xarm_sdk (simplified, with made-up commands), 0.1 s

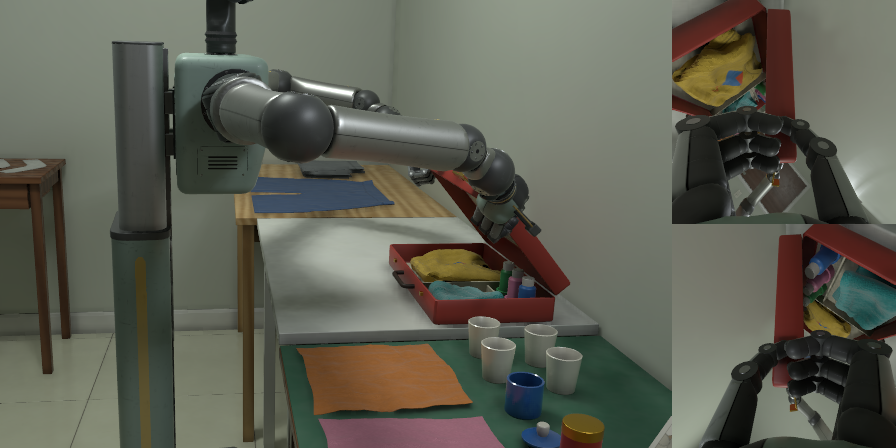R 580 -320 1008, 52 71 -47, -71 5 -71, 0, tips 0 0 145, 23 11 108, 0 11 108, -23 11 108. L 604 133 1008, 43 -77 -47, 71 -4 70, 0, tips 0 0 145, 23 -11 108, 0 -12 108, -23 -11 108. Base. Camera -29 -1598 1312, 20 95 -24, 98 -20 3
right.set_servo_cartesian([579.8, -320.0, 1008.3, -123.6, 31.9, -55.8])
right.set_gripper_position(0)
right.move_thumb(0.0, -0.1, 145.0)
right.move_index(23.0, 11.0, 108.0)
right.move_middle(0.0, 11.5, 108.3)
right.move_ring(-23.0, 10.5, 108.1)
left.set_servo_cartesian([603.5, 133.2, 1007.8, 123.9, 32.0, 48.7])
left.set_gripper_position(0)
left.move_thumb(0.0, 0.1, 144.9)
left.move_index(23.0, -11.2, 108.4)
left.move_middle(0.0, -11.6, 108.0)
left.move_ring(-23.0, -11.2, 108.2)
base.move(0.0, 0.0, 0.0)

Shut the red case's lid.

right.set_servo_cartesian([579.3, -313.8, 1007.8, -123.8, 32.1, -55.4])
right.move_thumb(0.0, -5.3, 147.7)
right.move_index(23.0, 11.1, 107.9)
right.move_middle(0.0, 11.6, 108.5)
right.move_ring(-23.0, 10.6, 108.0)
left.set_servo_cartesian([602.2, 130.6, 1006.7, 123.8, 32.1, 48.3])
left.move_thumb(0.0, 2.7, 146.0)
left.move_index(23.0, -11.2, 108.6)
left.move_middle(0.0, -11.5, 107.9)
left.move_ring(-23.0, -11.6, 108.4)
base.move(0.0, 0.2, 0.0)
